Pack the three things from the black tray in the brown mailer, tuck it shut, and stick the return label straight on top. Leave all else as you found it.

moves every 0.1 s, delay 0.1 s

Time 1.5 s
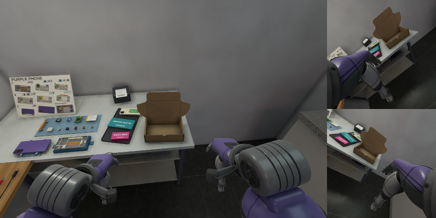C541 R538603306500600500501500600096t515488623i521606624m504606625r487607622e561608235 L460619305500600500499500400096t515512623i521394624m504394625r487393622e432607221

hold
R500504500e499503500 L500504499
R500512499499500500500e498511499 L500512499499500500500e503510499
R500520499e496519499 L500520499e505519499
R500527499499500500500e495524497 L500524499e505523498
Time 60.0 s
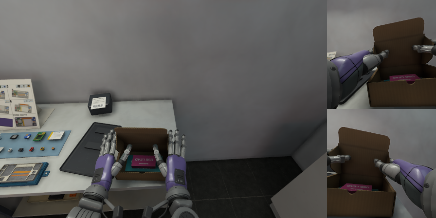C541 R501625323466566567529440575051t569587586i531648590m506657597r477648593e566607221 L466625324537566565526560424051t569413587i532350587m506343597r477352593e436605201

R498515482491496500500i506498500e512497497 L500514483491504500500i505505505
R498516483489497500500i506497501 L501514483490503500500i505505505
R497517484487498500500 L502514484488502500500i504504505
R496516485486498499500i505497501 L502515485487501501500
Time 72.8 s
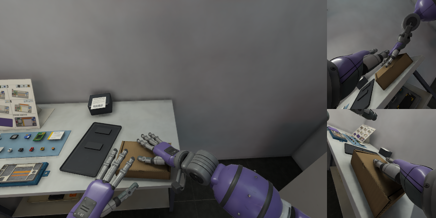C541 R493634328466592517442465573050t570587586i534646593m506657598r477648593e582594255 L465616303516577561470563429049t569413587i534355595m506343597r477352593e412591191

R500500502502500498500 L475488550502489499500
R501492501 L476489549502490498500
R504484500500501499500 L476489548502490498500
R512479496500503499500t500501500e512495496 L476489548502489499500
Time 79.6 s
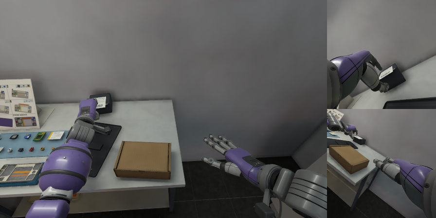C541 R544611306478596516475478594049t569588587i534646593m506657598r477648593e619566226 L424617385485571569516571431027t515483624i515425625m506456574r490460566e438597261

L496502515t500500499i500505499
L497500512t501490498i502516497m500500497r500500498
L498500507t500499500i500501500m500501500r500501500
L499500503t501490498i501507498m500500499r500500499
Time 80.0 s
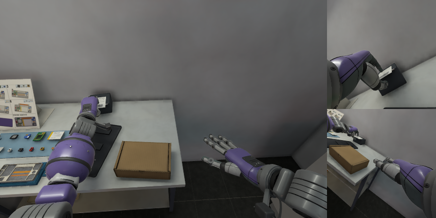C541 R544611306478596516475478594049t569588587i534646593m506657598r477648593e619566226 L422618392485571569516571431012t516474623i516437624m506456573r490460565e441593269

Lt499503501i499494502m500500502r500500501
hold
Li499494501m500500501
hold
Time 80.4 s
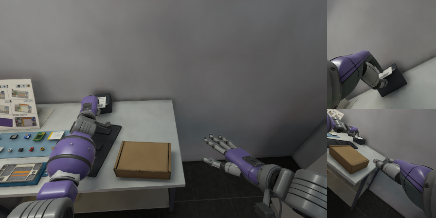C541 R544611306478596516475478594049t569588587i534646593m506657598r477648593e619566226 L422618393485571569516571431016t515475624i516431626m506457574r490460566e441592269

hold
hold
L499501500
hold
hold
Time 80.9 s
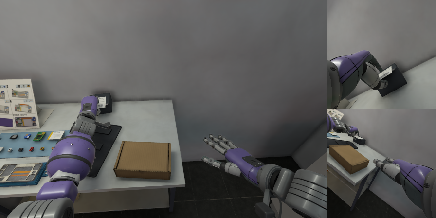C541 R544611306478596516475478594049t569588587i534646593m506657598r477648593e619566226 L422619393484571569516570431017t515476624i515431625m506457574r490460566e441592269

L500499500
hold
Lt500494500i500504500
hold
hold
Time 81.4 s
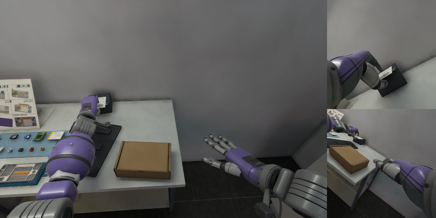C541 R544611306478596516475478594049t569588587i534646593m506657598r477648593e619566226 L422618393485571569516571431014t515473624i515432625m506457574r490460566e441592269

Lt500495500i500504500
hold
Lt500496500i500504500
Lt500496500i500504500
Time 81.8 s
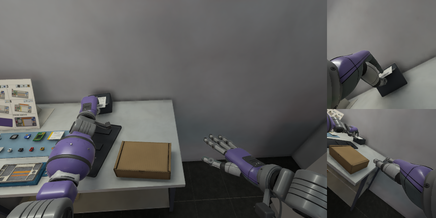C541 R544611306478596516475478594049t569588587i534646593m506657598r477648593e619566226 L422618393485571569516571431006t515467625i516437625m506457574r490460566e441592269

Lt500496500i500504500
Lt500495500i500504500
Lt500495500i501504500
Lt500495500i501504500
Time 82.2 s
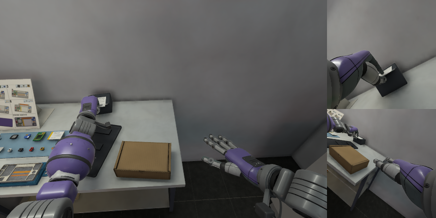C541 R544611306478596516475478594049t569588587i534646593m506657598r477648593e619566226 L422618393485571569516571431000t515462625i516441625m506457574r490460566e441592269

Lt500495500i501504500
Lt500496499i500503499
Lt501489496i501511496m500500498r500500498
Lt502482492i503518492m500500497r500500497
